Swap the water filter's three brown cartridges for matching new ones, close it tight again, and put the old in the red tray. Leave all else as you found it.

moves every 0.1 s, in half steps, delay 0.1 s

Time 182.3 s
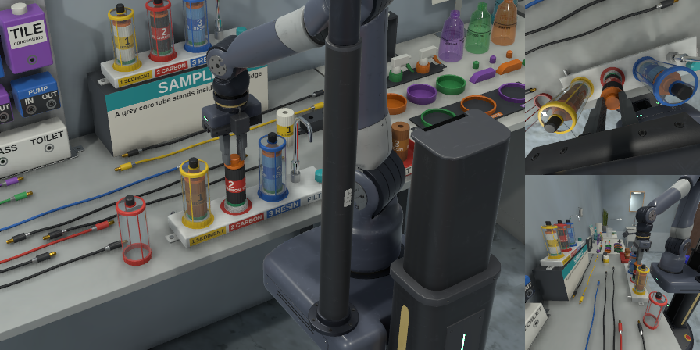C535 R479752620500600500587500550023e536643582

R503514499
hold
hold
R501508498
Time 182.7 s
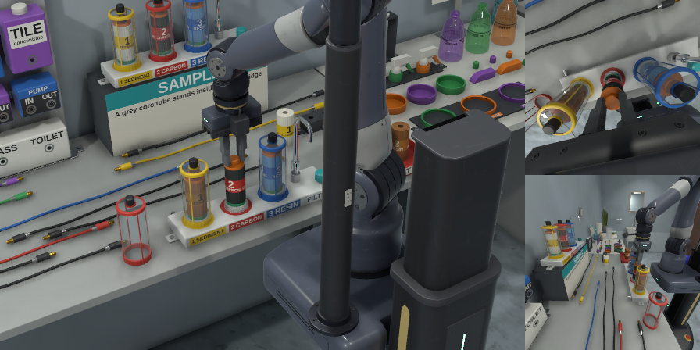C535 R478753621500600500587500550023e535643583

R501502498500500500517
hold
R502500501
hold
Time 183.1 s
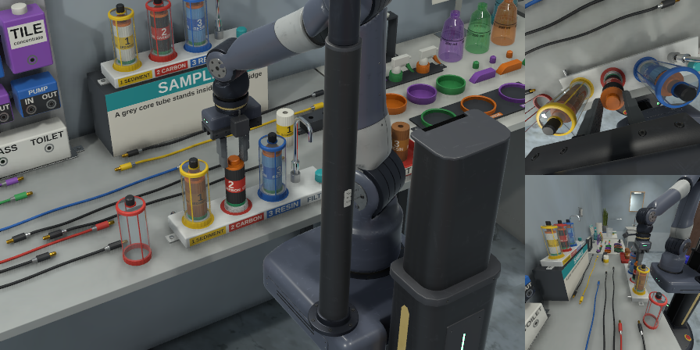C535 R478753620500600500587500550039e535643582

hold
R500490500
R500476500
R496446495500498500500
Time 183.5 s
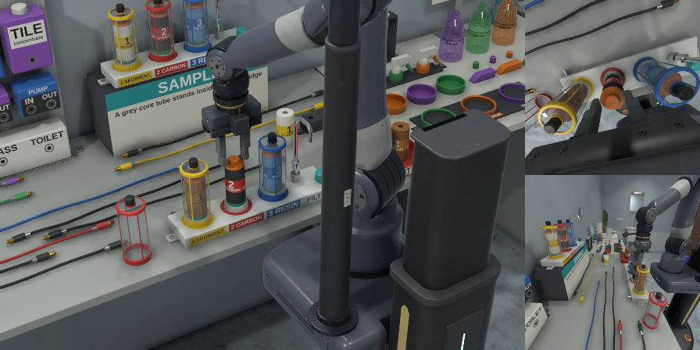C535 R478752620500600500587500550040e536643582

R486424489500494500507
R460436473500488500500
R435464457500480500512
R416488445498474499500
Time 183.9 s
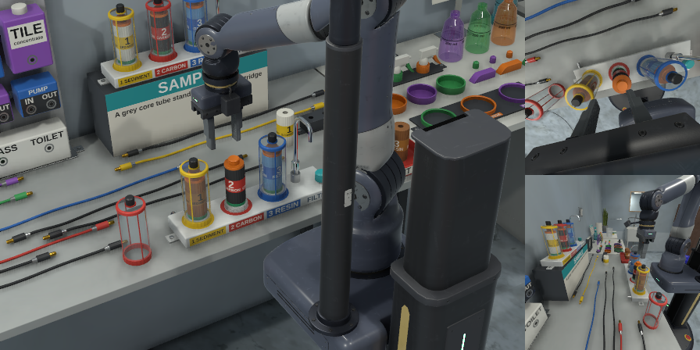C535 R472739616500600501583500555051e540643579

R408498440498474499507
R404504438500472500500
R404504438499472502508
R403504437499472502500
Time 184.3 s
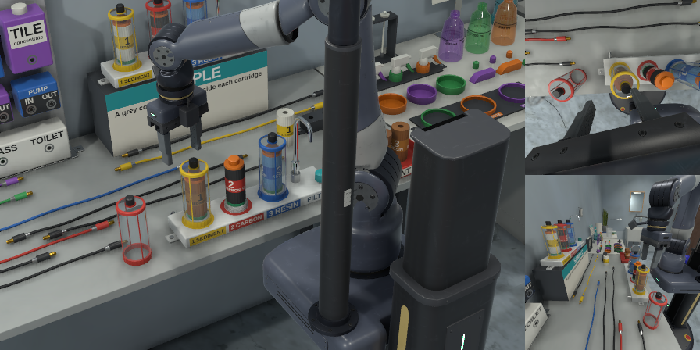C535 R452738602501600501570499571065e529644582

R406506439499472502504
R418516447499476502500
R438528459499482502500
R465534476499488502500
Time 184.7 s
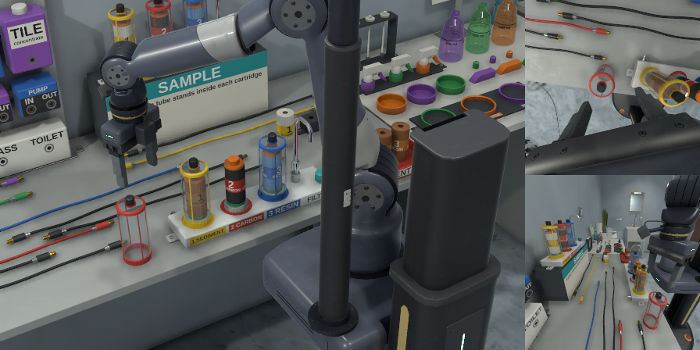C535 R432741590500600501555499583073e512648581

R488534493
R498520499
hold
hold
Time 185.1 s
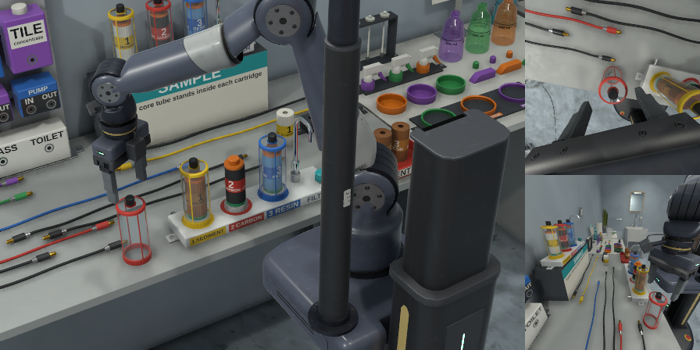C535 R429747588500600500552500585073e506650581

hold
hold
hold
R503498502
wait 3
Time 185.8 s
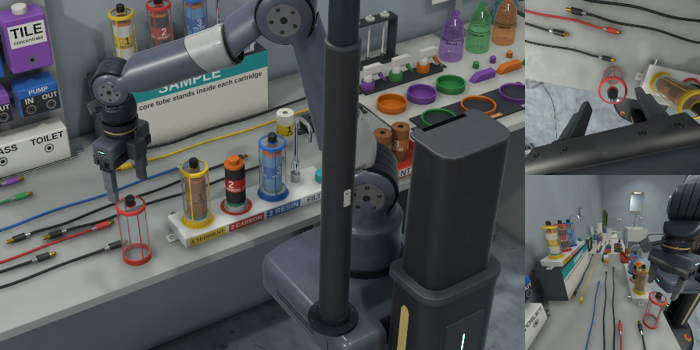C535 R429747588500600500552500585073e506650581

R503514499
R503532499
R503552499
R500564500
R502554501
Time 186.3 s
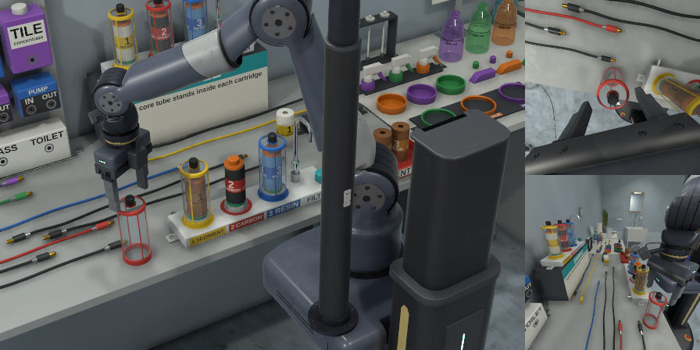C535 R429754588500600500552500585073e503651581

R502536501
R502516501
hold
R503500499
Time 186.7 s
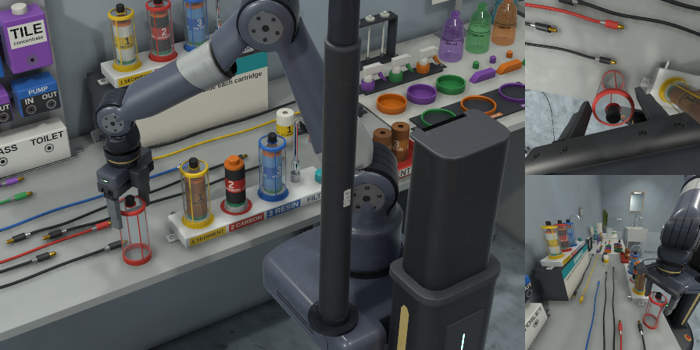C535 R429762588500600500552500585073e499654582

R503500499500500500460
R502498501500500500460
R502498501500500500460
R502498501500500500460
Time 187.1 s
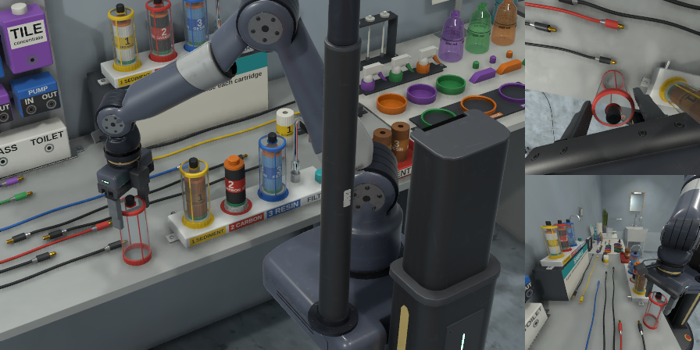C535 R429763588500600500552500585064e499654582

R503498499500500500490
R503498499500500500490
R502498501500500500490
hold
hold
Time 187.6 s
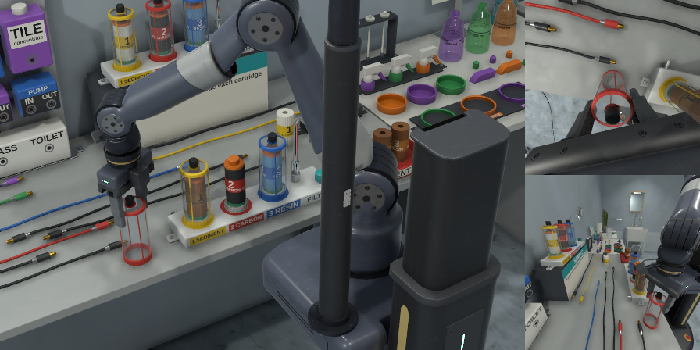C535 R429763588500600500552500585057e499654581

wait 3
R503482499
R503462499
R502430501
R502404501
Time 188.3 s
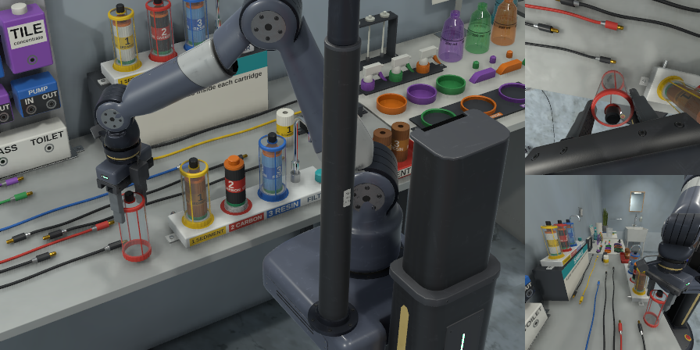C535 R429759588500600500552500585057e501653581

R503388502
R510386504
R522388514500504500500
R539398524500508500500
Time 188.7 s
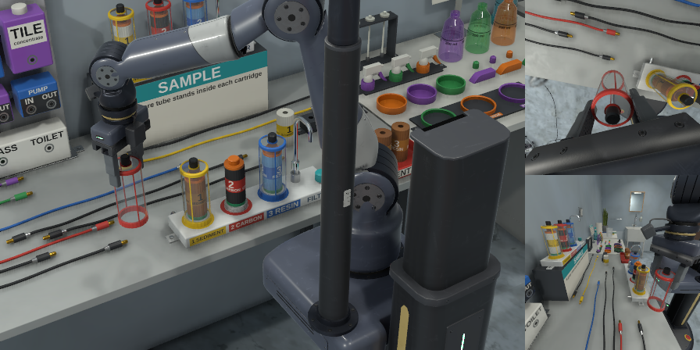C535 R430736588500600500552500585057e511648581

R561414538498510499500
R577432550500512500500
R587452557500512500500
R594466561500514500500
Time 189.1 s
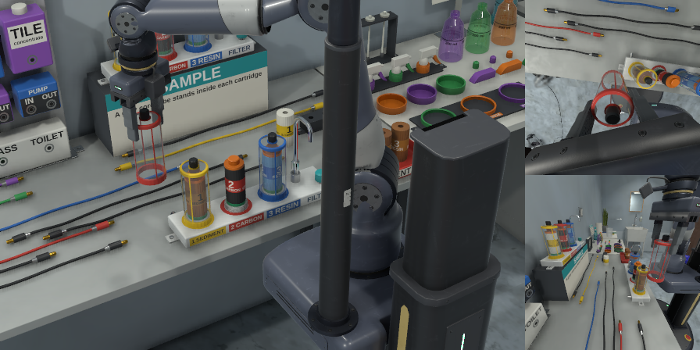C535 R442716596499600500559501581057e526644581

R596470562501514498500
R596472562501514498500
R594478561501514498500
R589490558501514498500
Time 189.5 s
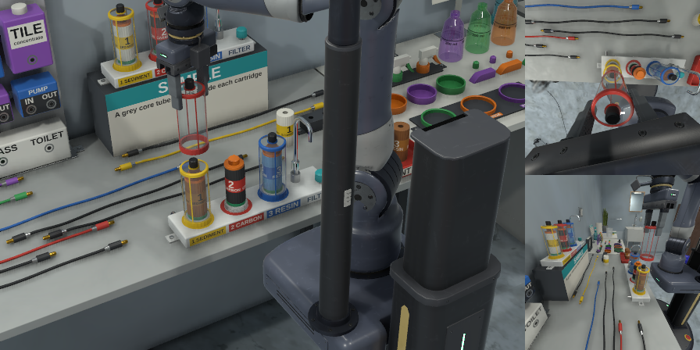C535 R462709610499600500567501574057e542642578

R570522546501512498500
R546552531500508500500
R523556516
R508542505
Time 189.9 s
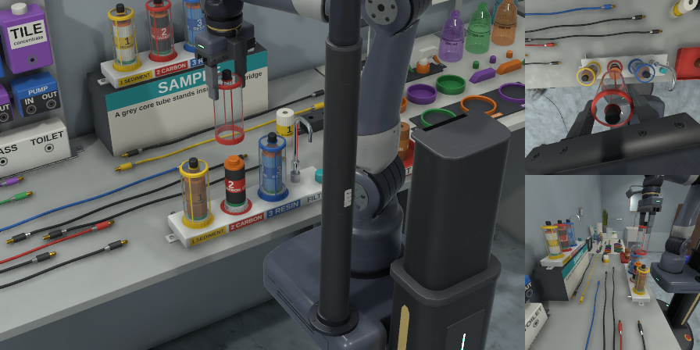C535 R478713620499600499573501568057e549643573

R502522501
hold
R502500501
hold
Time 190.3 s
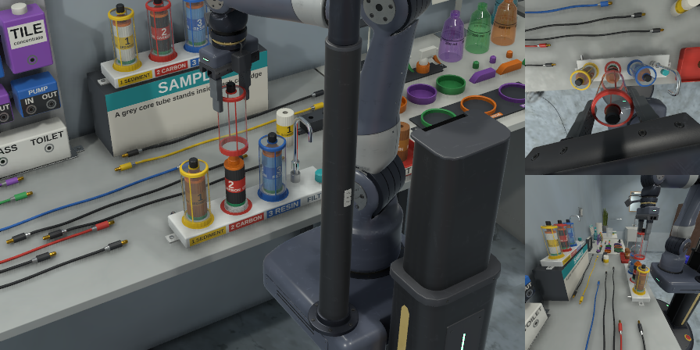C535 R479719620500600500573501568057e548643574

R502502501
R499510502
R499522502501500498500
R502534501
R502540501
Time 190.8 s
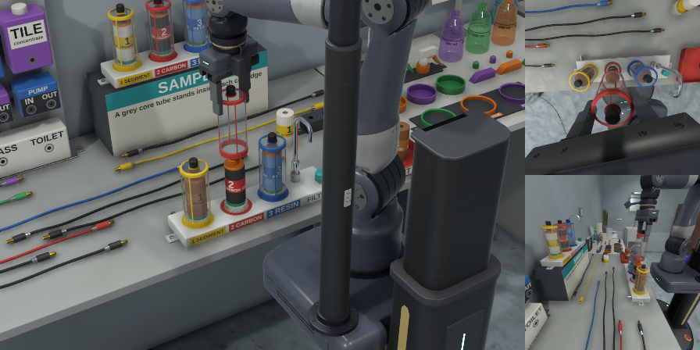C535 R478721620500600500573500568057e547643574

R502540501
R502542501
R502552501
R502562501
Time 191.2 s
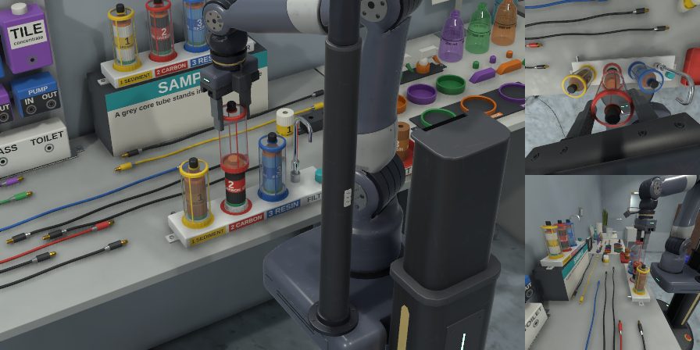C535 R478731621500600500573500568057e545643576

R502568501
R502566501
R502556501
R503546499
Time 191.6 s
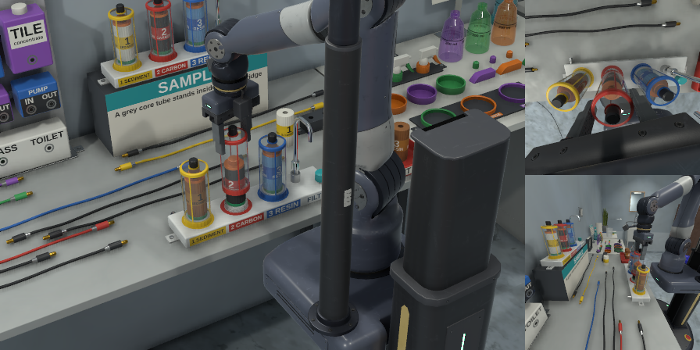C535 R478745621500600500573500568057e539643580

R503530499
R500514500
R500506500
hold
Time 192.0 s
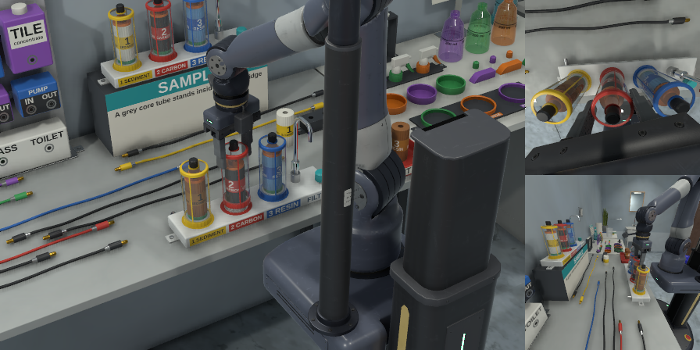C535 R479752621500600500573500568057e536643582

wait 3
R502504501
hold
R501502498
R499504497
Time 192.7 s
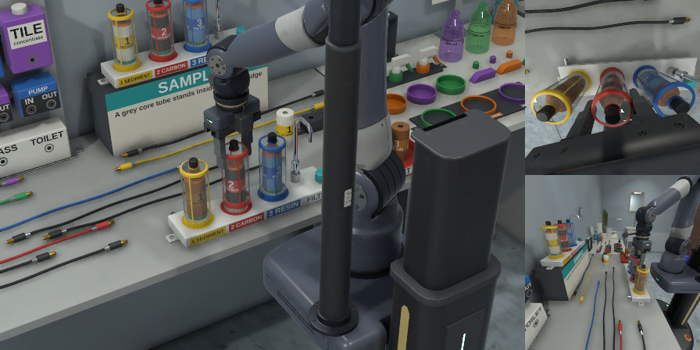C535 R479752621500600500573500568057e536643582

R498504499
hold
R499502502
R498502503
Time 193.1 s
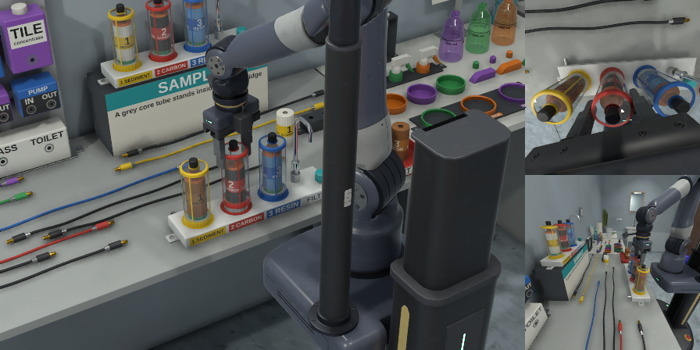C535 R479752621501600500573499568057e535643582

R501504503
hold
R502500501
hold
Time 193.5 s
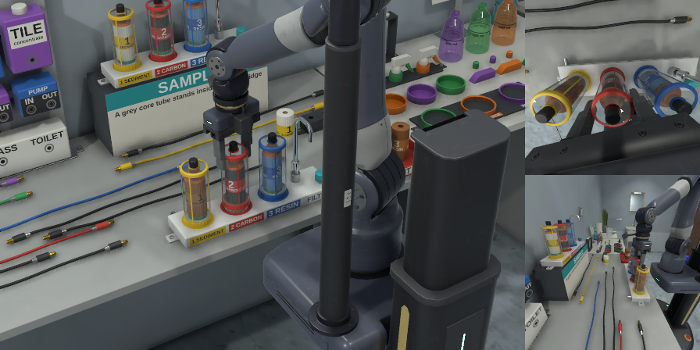C535 R479753621500600500573500568057e535643583

R499502502499500502500
R500504500
R500506500
R500506500501500503500
R500506500502500501500
R502504501
R502504501503500499500
R502504501501500498500
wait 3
R503504502
R504504500
R504504498
R501504498
hold
hold
R500504500
R499504502
hold
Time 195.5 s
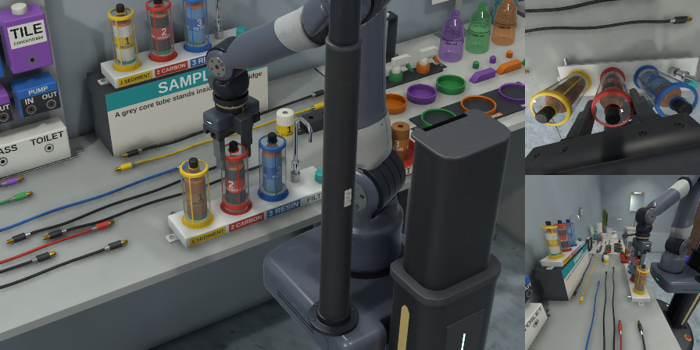C535 R478753621500600500573500568057e535643583

R501504503
R500504504
R501504506
R502504504
R504504505
hold
R507502504
R508504503
R506504501
R507504500
R510504499
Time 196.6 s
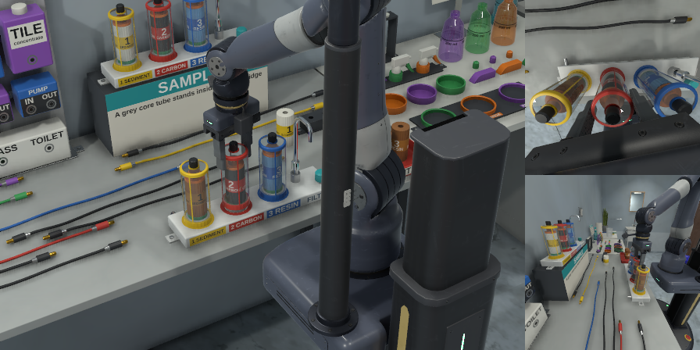C535 R479753621500600500573500568057e535643582

R508504498
R507504497
R502498501500500500500
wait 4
R503498499500530500500
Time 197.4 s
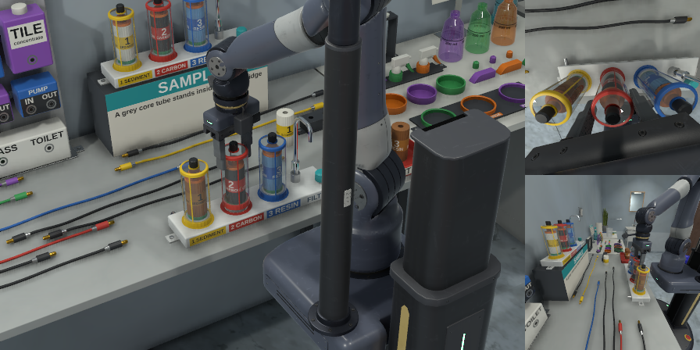C535 R479753621500600500573500568057e535643583

R503498499500562500500
R503500499500588500500
R503500499500606500500
R503500499500614500500
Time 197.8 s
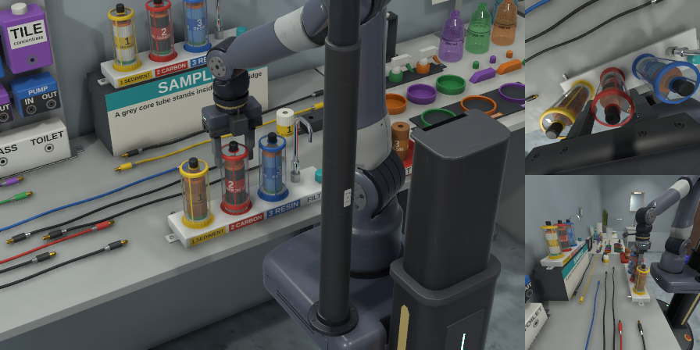C535 R479753621500600500594500533057e535643583

R502500501500616500500
R502500501502616501500
R502500501502616501500
R502500501502614501500
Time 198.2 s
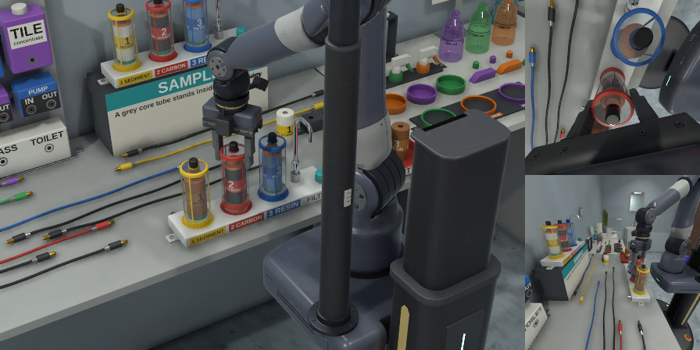C535 R479753621500600500586500448057e535643582

R502500501502614501500
R502500501502616501500
R502500501502616501500
R501500503502616501500
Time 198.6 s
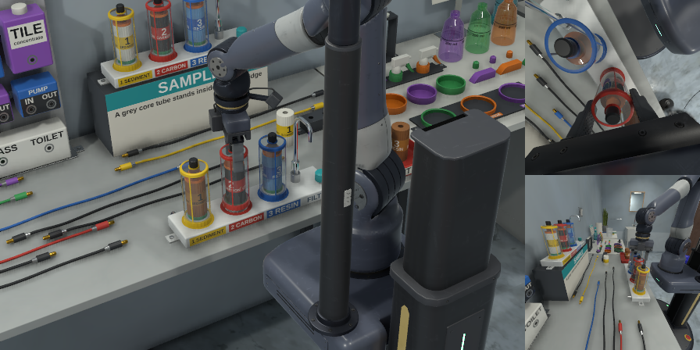C535 R479753620500600500515500401057e535643582

R501500503502616501500
R501500503503618499500
R501500503503616499500
R501500503503616499500
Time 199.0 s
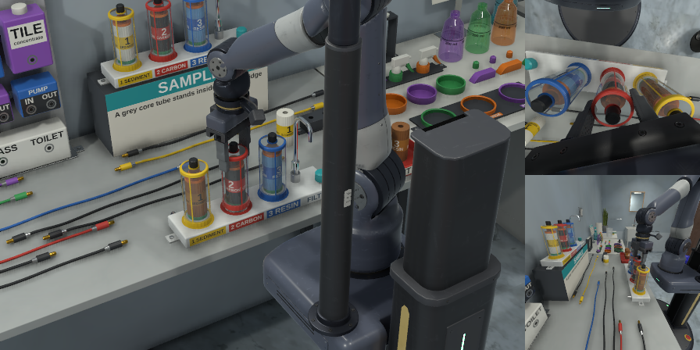C535 R479753620500600500433500426057e535643582

R501500503503616499500
R502500504501616498500
R502500504500616500500
R502500504501616498500
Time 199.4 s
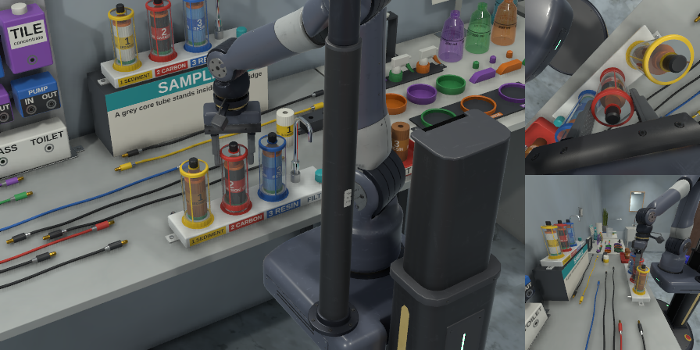C535 R479753620500600500400500505057e535643583

R503500502501616498500
R503500502500616500500
R503500502500616500500
R503500502500618500500
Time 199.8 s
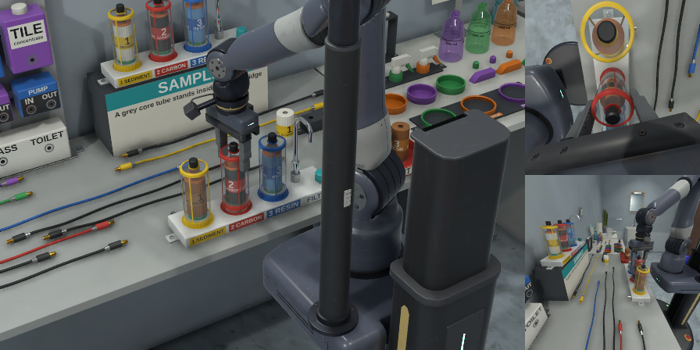C535 R478754620500600500440500580057e535643583

R503500502500614500500
R503500502500596500500
R503500502500574500510
R503500502500542500500
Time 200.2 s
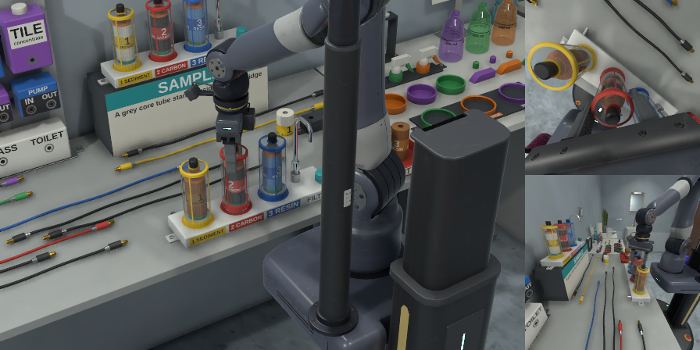C535 R478754620500600500518500598057e535643583

R503500499500514500500
hold
R501498498500494500500
R500498500500470500500
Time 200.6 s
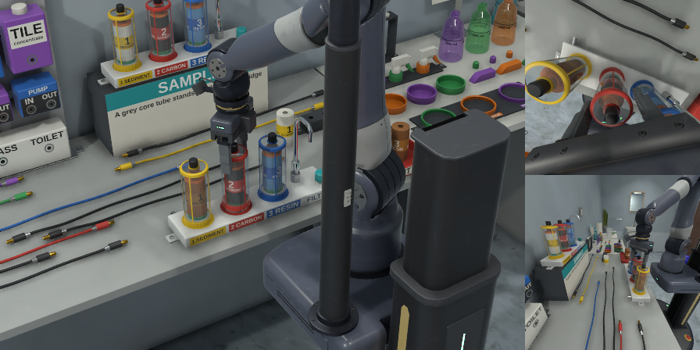C535 R479754621500600500537500593067e535643583

R502500501500444500500
R502500501500416500500
R502500501500398500500
R502498501500392500500
